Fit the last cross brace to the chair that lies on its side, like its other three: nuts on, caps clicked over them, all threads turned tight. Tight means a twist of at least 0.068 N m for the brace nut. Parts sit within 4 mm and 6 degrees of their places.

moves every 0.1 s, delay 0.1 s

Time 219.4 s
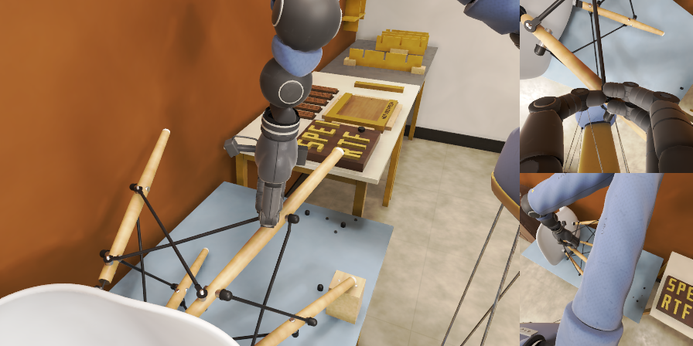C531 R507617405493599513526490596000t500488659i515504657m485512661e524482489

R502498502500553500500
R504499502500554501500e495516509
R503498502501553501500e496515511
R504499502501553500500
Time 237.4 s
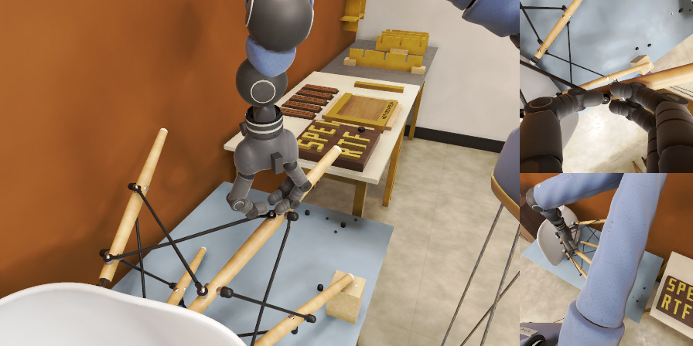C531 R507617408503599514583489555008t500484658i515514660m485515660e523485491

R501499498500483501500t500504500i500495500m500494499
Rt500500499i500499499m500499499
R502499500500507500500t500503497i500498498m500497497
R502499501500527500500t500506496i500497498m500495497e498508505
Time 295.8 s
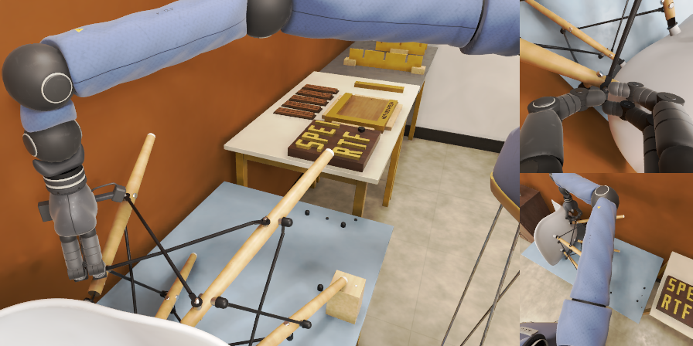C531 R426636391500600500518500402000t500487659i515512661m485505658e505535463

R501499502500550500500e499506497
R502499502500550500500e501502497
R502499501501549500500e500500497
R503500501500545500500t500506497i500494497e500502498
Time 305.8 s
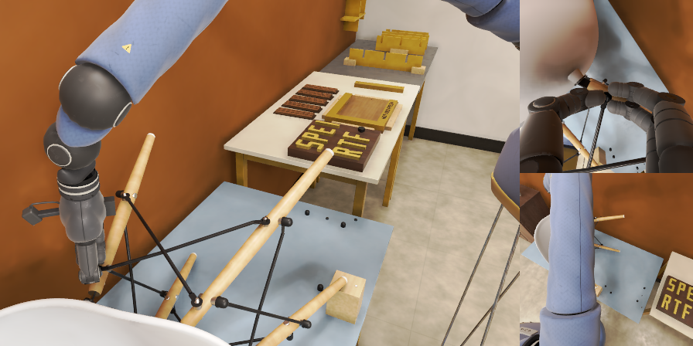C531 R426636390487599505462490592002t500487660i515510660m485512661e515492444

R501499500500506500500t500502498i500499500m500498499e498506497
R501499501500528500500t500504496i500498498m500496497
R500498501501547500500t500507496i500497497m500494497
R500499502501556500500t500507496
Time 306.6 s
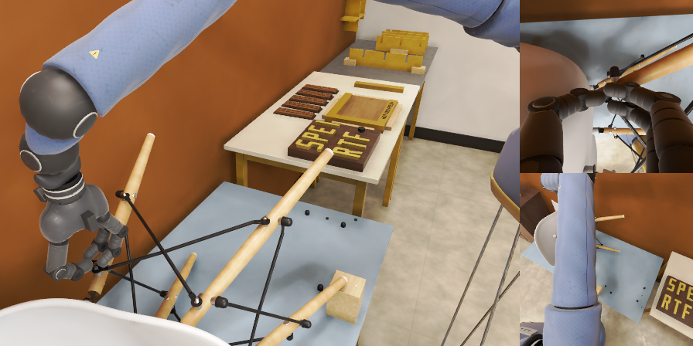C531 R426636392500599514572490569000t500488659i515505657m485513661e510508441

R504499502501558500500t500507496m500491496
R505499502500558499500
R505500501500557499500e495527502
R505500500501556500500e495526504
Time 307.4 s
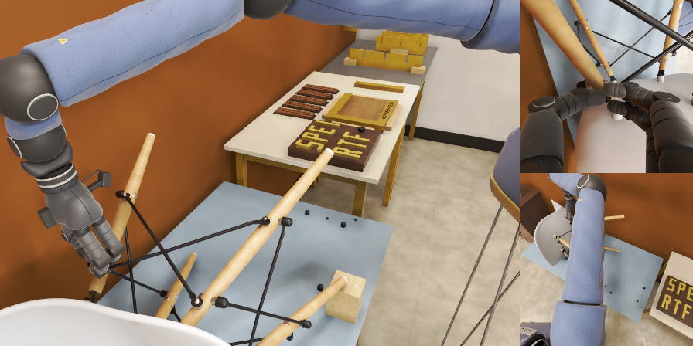C531 R429636393515599499567489426000t500488659i515505657m485513661e506526453

R504500496500547500500t500507496i500499500m500490494
R503499496500547500500
R503500496500547499500e500518522
R502500495500547499500e501515524
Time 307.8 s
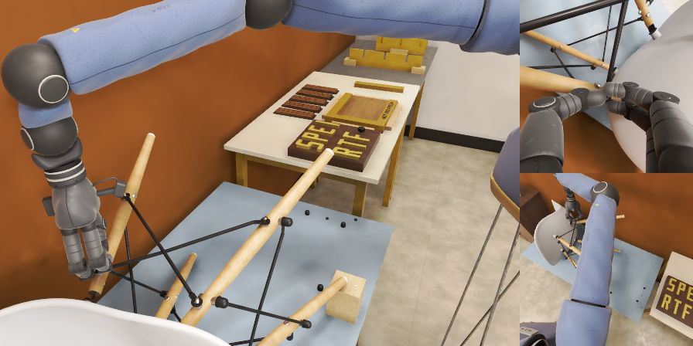C531 R430636392511599490504490401000t500488659i515504657m485513661e506532466

R502499495500546500500
R501499495500546500500
R501499496499543500500t500505497m500492496
R501499496499528500500t500502499m500497499e501509510
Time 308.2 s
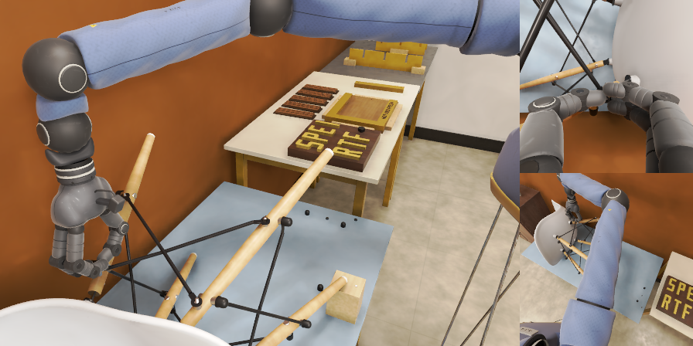C531 R429636390503599486442490419000t500488659i515504657m485513661e507538476

R501499497500512500500t500499500i500501500m500501500e500498499
Rt500498500i500503500m500503500
Rt500496500i500504500m500505500
Ri500504500
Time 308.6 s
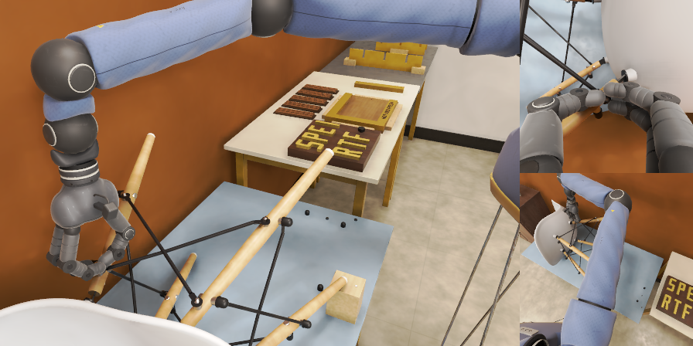C531 R429636390501599485434490426003t500486659i515506657m485515661e507537476

Ri500506501m500501500
Ri500506502m500499499
Ri500505502
R501499500500490500500i500503502e499493493
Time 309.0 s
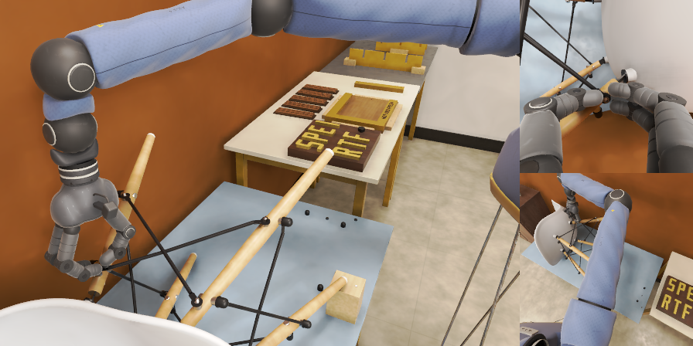C531 R429636390501599485434490426008t500484659i515513659m485516661e507537476

R502499501500472500500
R502498502500459500500i500501501
R502499502500454500500m500499500
R501498502500453500500e498485468
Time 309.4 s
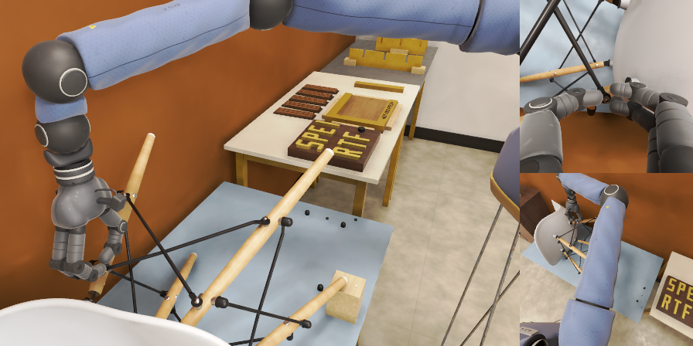C531 R430637391508599487479489403009t500483659i515514660m485516660e506532470

R501499502500453500500
R500498501500454501500
R501499501500453501500
R500498501500452501500e500488460
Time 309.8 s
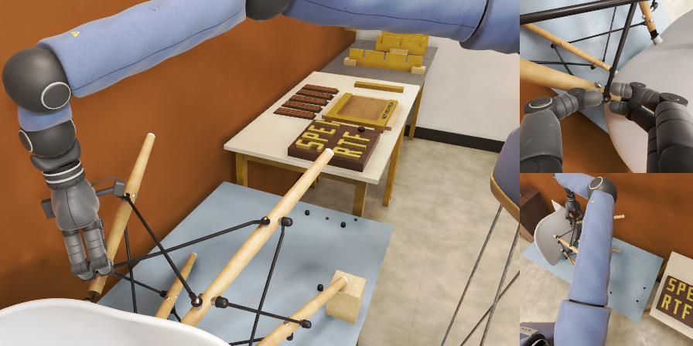C531 R429637392514599495545489411009t500483659i515514660m485515660e506525458

R499498501501451500500
R499498500501450501500
R499498500500447501500
R499498500500444500500e506482470
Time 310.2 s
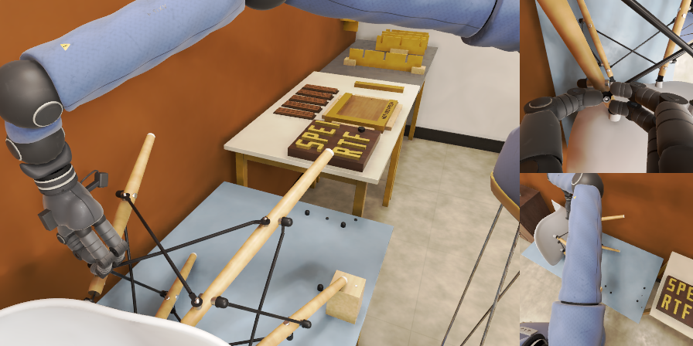C531 R428637393514599505593489465009t500483659i515514660m485515660e507518445

R498498500500443501500
R498499498500442501500
R499499498500442501500
R499498497500442501500
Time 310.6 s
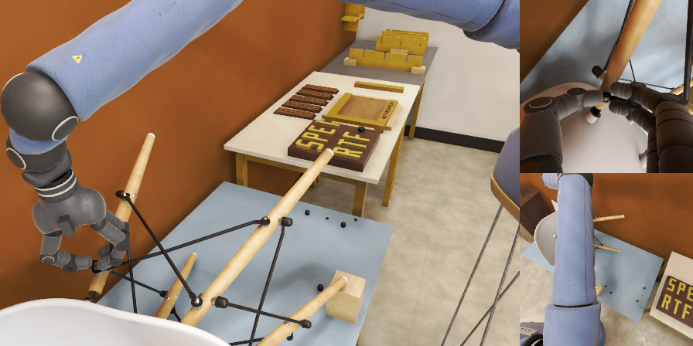C531 R427637393505599513588489546009t500483659i515514660m485515660e510507438

R499498497500442501500
R501498496500442501500e509474494
R501498496499443501500e507478500
R502498496499445500500e504486509
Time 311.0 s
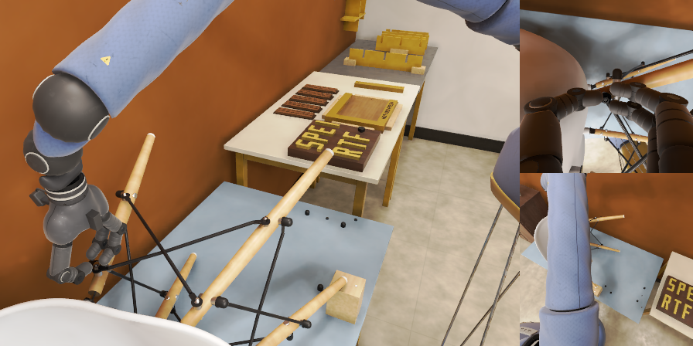C531 R426636391491599512514490598009t500483659i515514660m485515660e514495436

R502499497499447500500e501493516
R502499497499452500500t500505500i500495500m500494500e499498518
R502498497499467501500e497504517
R501498498500483501500t500505500i500495500m500494500e496508513
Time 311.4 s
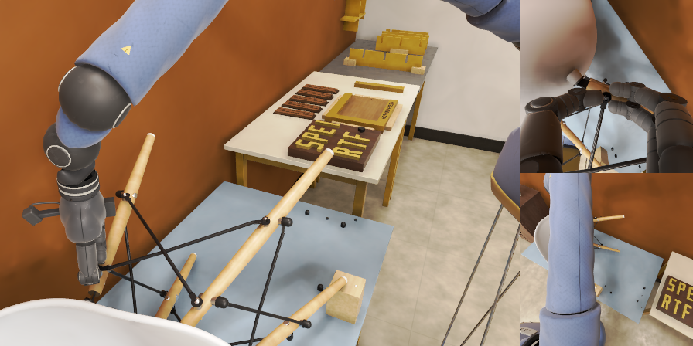C531 R426636390486599505460490591003t500486659i515511660m485511661e515491443

R501499499500495500500t500500499i500499500m500499499
R501499500500508500500t500503497i500499499m500496497e498506496
R500499501500530500500t500505496i500497498m500494496
R500498501500550500500t500507495i500496497m500493496
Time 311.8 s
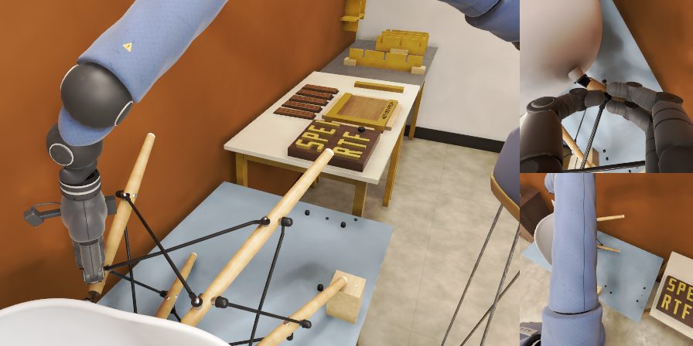C531 R426637391487599506471490595001t500486659i515509659m485511661e514493444

R500498502500559500500t500507496
R501498503501560500500t500507496i500497499m500492496
R502499503501560499500m500491495
R503499503501559499500
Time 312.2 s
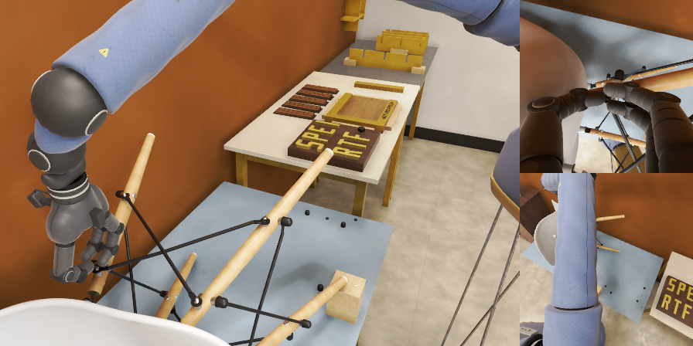C531 R426636392497599514553490584000t500487659i515505657m485512661e510505442

R503499503501560500500t500507496
R504499502501559500500
R504499502501559500500e494531496
R504499501501559500500e495528500
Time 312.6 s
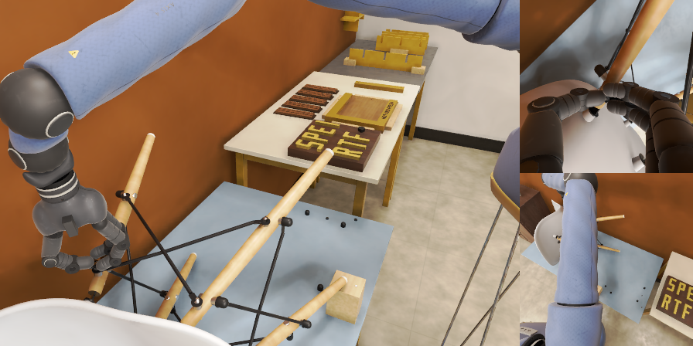C531 R427637393509599511598490515000t500487659i515504657m485512661e508516443

R505499500500557500500e495525507
R505499499500555499500
R504499499500552499500t500507496i500499500m500489494
R504499498500550499500
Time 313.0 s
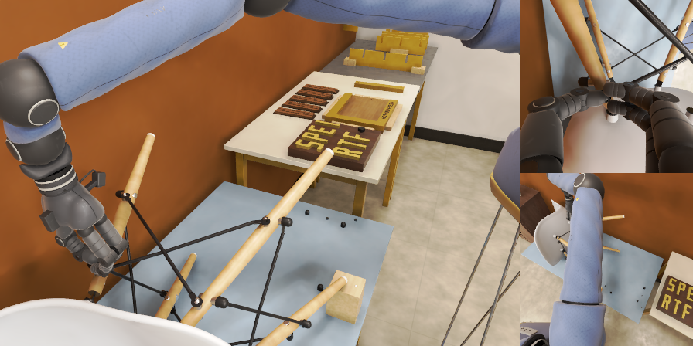C531 R429637393515599502579489439000t500488659i515504657m485512662e506525450

R504499498500548500500
R504499497500548500500
R503499497500547500500
R503499496500547499500e500517521
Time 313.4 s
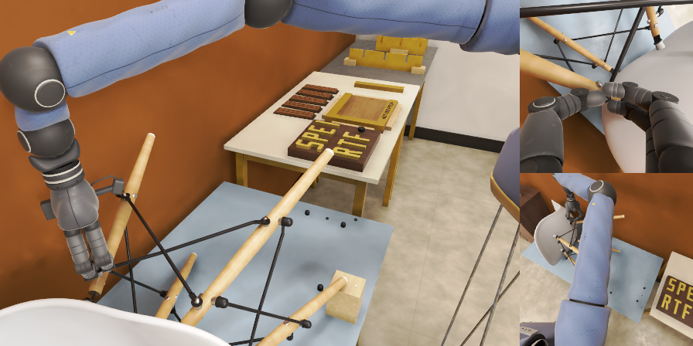C531 R430637392512599492521490403000t500488659i515504657m485512662e506532463

R502499496500545499500e501514521
R502499496500545500500
R501499496500546500500
R501499496500543500500t500505497m500491495
